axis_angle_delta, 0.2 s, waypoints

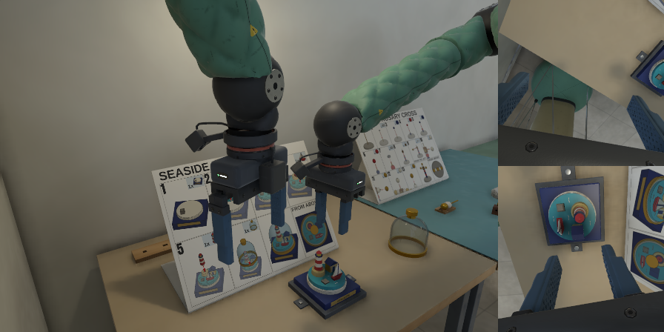R 507 -300 155, 0 0 -100, 98 -21 0, 46. L 512 -47 248, 0 0 -100, 0 -100 0, 110. Camera 254 270 490, 60 -73 -32, -78 -63 -4

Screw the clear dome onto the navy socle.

right position: -4.5 -11.1 0.1; rotation: -0.01 0.01 1.00 29.6
left position: -0.1 -0.1 0.1; rotation: 0.03 -1.00 -0.03 0.1
